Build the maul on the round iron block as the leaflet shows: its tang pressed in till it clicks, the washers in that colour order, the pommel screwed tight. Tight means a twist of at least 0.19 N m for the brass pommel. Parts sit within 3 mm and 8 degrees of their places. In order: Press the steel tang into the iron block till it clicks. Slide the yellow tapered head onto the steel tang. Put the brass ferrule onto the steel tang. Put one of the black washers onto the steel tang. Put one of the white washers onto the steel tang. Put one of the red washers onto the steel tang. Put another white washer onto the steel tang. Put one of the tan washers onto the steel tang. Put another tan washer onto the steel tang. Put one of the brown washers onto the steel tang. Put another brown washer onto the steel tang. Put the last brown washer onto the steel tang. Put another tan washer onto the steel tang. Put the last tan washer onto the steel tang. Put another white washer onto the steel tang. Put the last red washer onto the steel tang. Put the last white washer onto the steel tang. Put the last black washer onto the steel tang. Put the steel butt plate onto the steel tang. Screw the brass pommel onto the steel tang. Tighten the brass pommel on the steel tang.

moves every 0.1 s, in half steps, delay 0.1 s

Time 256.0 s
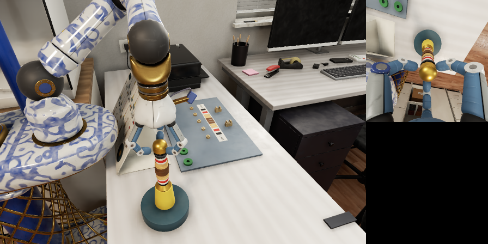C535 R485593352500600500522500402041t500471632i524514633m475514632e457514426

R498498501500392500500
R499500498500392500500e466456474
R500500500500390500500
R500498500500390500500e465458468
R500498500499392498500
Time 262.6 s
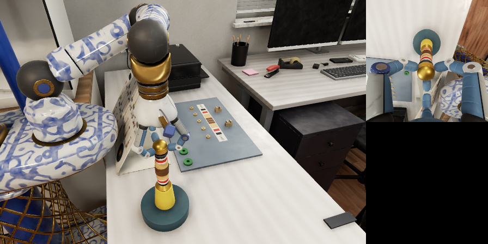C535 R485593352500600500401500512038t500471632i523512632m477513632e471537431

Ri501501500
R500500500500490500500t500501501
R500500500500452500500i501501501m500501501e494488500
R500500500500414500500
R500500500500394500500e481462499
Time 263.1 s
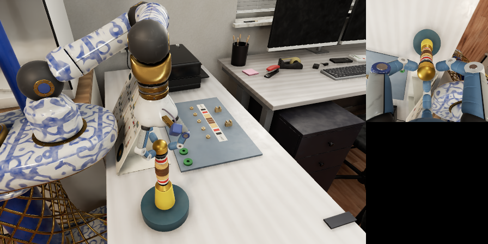C535 R486593352500600500401500489040t500472633i524514632m476514632e470536431

R500500500500390500500
R500500500500390500500e479458497
R500498500499392498500
R500498500499392498500e475458492
R498500501500392500500
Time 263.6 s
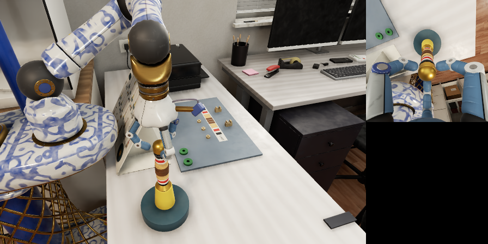C535 R486593352500600500463500407041t500472633i525514633m476515633e463523429

R500500500500392500500e474456486
R500500500500390500500
R500500500500390500500e469456483
R500498500499392498500
R500498500499392498500e467456478
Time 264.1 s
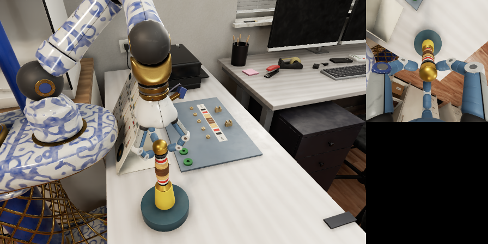C535 R485593352500600500550500413041t500472633i525514633m476515633e457513426

R500500500500392500500
R502500499500392500500
R502498499500392500500e462460466
R500498500499392498500
R500500500499392498500e464466466
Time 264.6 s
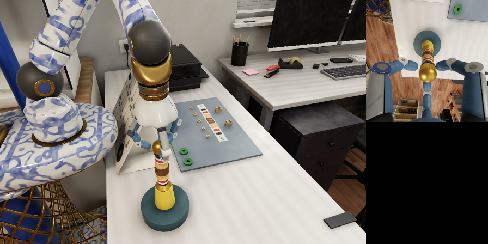C535 R486593352500600500600500503041t500472633i525514633m476515633e445499416

R500500500498390499500
R500498500498390501500
R500498500500392500500e470476462
R501498498500392500500
R500500500500392500500
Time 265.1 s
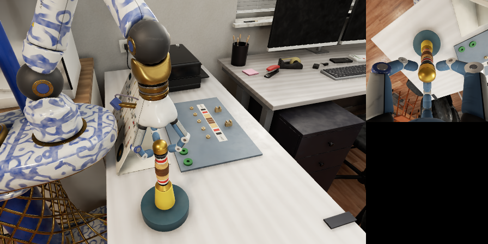C535 R486593352500600500552500586041t500472633i525514633m476515633e437492406

R500498500498392501500e476486471
R500498500498392499500
R501498502499402498500
R500500500500440500500
hold
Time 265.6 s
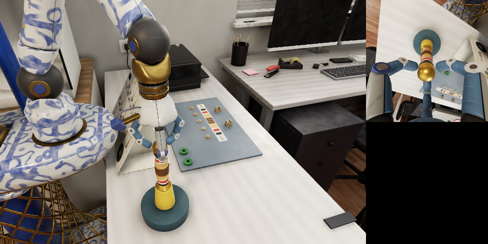C535 R485593352500600500473500596041t500472633i525514633m476515633e432489399

R500500500500498500500
hold
hold
Rt500504500i497498500m503498500
Rt500505500i495498500m504497500
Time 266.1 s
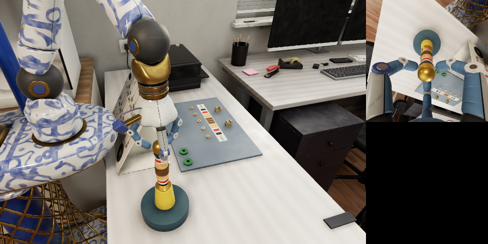C535 R485593352500600500469500595040t500472633i525514633m476515633e432489399

Rt500505500i495498500m504497500
Rt500499500i495498500m505497500
Ri495497500m500500499
Rt500502498i496498497m504497497
Rt500508496i492495494m510494494
Rt500509495i491495493m511494493
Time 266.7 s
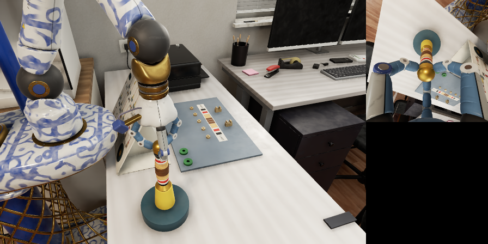C535 R485593352500600500469500595031t500475632i519511632m479512633e432489399

R500498500500510500500t500507496
R500498500500548500500t500507497e512506515
R500498500500586500500m509494494
R500500500500606500500i490495494m510493494
R500500500500608500500t500508496i489494493m512492493e525514533
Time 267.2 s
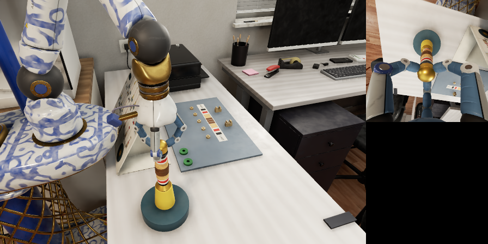C535 R486593352500600500521500598030t500476632i519511632m480512632e434491402

R500500500501608502500t500509495i488493492m513491492
R498500501502610501500t500509495i487492491m514491491e530522538
R498500499502610499500
R498500499500608500500e533528541
R498500499500608500500
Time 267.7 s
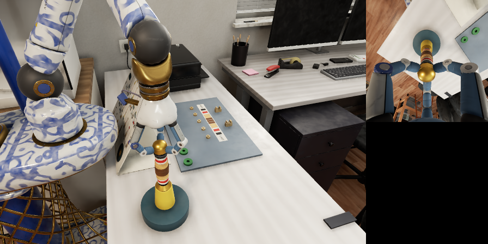C535 R486593352500600500593500537030t500477632i519511632m480512632e442496412

R496500499501610502500e540536541
R496500499501610502500
R496500499500608500500e538542536
R496500499500608500500
R496500499502610499500e537546530
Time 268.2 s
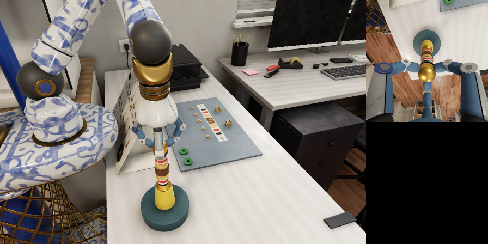C535 R486593352500600499587499451030t500477632i519511632m480512632e450504421

R496500499502610499500
R494500500501608502500
R494500500501608502500e533548522
R494500502500610500500m512489491
R494500502500610500500e529548517
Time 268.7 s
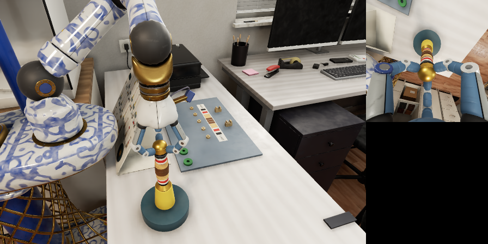C535 R486593351500600499497499400030t500477632i520511632m481512632e461519429

R496500501502608499500
R496498501502608501500e529548509
R496498501501610502500
R496498501501610502500
R497498503500610500500e520544505
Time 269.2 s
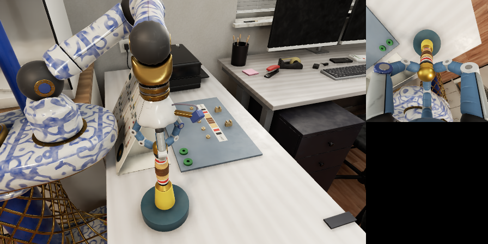C535 R486593351500600500415500448030t500476632i519510632m480511632e467530431

R497498503500608500500
R499498502500598500500
R498498501500562500500e512524499
hold
hold
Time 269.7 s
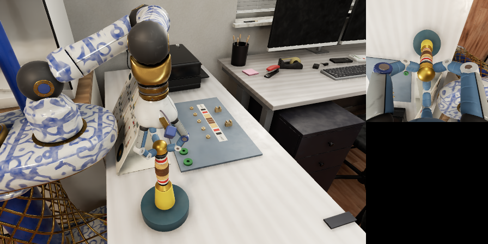C535 R486593351501600499401501512030t500476632i519510632m480511632e471538431

Rt500507497i490495494m508493495
Rt500505498i493497496m506495496
Rt500501499i498499499m502499499
Rt500499500i501500500m500501500
Ri501501500m499501500
Rt500499500i501501500m499501500
Rt500498499i502501499m498501499
Rt500496499i503502499m497501499
Rm498501500
